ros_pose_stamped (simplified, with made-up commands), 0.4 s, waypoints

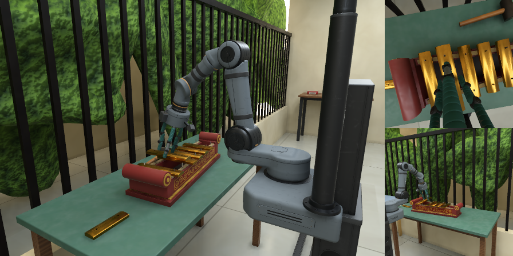R 569 -8 158, 35 2 -94, 51 -84 17, 52. Base. Camera -95 873 526, 50 -83 -24, -86 -51 -1
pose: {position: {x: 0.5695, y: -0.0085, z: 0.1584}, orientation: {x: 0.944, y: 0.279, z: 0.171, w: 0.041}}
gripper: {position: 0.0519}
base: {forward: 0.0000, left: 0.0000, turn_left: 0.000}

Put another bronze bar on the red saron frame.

pose: {position: {x: 0.5686, y: -0.0079, z: 0.1561}, orientation: {x: 0.944, y: 0.279, z: 0.169, w: 0.045}}
gripper: {position: 0.0402}
base: {forward: 0.0000, left: -0.0001, turn_left: 0.000}
